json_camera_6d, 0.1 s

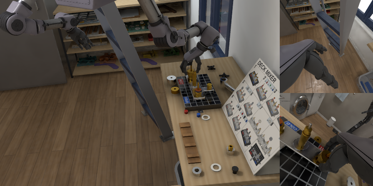R 286 -118 1522, 10 82 56, -99 13 -1, 48, tips 15 15 124, 23 78 125, 5 79 125, -11 40 66, -27 38 59. L -298 -275 1627, 56 79 24, 5 25 -97, 96, tips 15 12 123, 26 -105 124, 5 -106 125, -16 -106 122, -40 -102 103. Base. Camera 867, -10 -83 -56
{"right": {"position": [0.286, -0.118, 1.522], "rotation": [0.082, 0.554, -0.829, -0.992, 0.128, -0.013], "gripper": 0.048, "thumb": [0.015, 0.015, 0.124], "index": [0.023, 0.078, 0.125], "middle": [0.005, 0.079, 0.125], "ring": [-0.011, 0.040, 0.066], "little": [-0.027, 0.038, 0.059]}, "left": {"position": [-0.298, -0.275, 1.627], "rotation": [0.827, -0.554, -0.098, 0.054, 0.252, -0.966], "gripper": 0.096, "thumb": [0.015, 0.012, 0.123], "index": [0.026, -0.105, 0.124], "middle": [0.005, -0.106, 0.125], "ring": [-0.016, -0.106, 0.122], "little": [-0.040, -0.102, 0.103]}, "base": [0.000, 0.000, 0.000]}

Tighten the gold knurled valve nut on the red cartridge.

{"right": {"position": [0.286, -0.119, 1.521], "rotation": [0.159, 0.535, -0.830, -0.982, 0.169, -0.079], "gripper": 0.034, "thumb": [0.015, 0.025, 0.124], "index": [0.023, 0.073, 0.125], "middle": [0.005, 0.074, 0.125], "ring": [-0.012, 0.041, 0.065], "little": [-0.027, 0.038, 0.059]}, "left": {"position": [-0.298, -0.275, 1.627], "rotation": [0.827, -0.554, -0.098, 0.053, 0.251, -0.967], "gripper": 0.096, "thumb": [0.015, 0.012, 0.123], "index": [0.026, -0.105, 0.124], "middle": [0.005, -0.106, 0.125], "ring": [-0.016, -0.106, 0.122], "little": [-0.040, -0.102, 0.103]}, "base": [0.000, 0.000, 0.000]}
